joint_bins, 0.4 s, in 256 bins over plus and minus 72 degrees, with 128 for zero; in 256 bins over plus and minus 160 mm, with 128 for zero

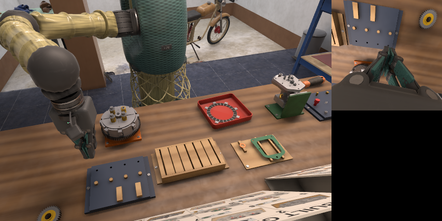R joints 114 48 71 75 -74 -94 -142, 866 -412 108, 0 1 -100, -22 -98 -1, 1. Torso joints 458. Base. Camera 1266 -307 529, -73 19 -65, 29 96 -4

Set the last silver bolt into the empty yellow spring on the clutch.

134 135 131 152 130 125 132 0 128 128 128 128
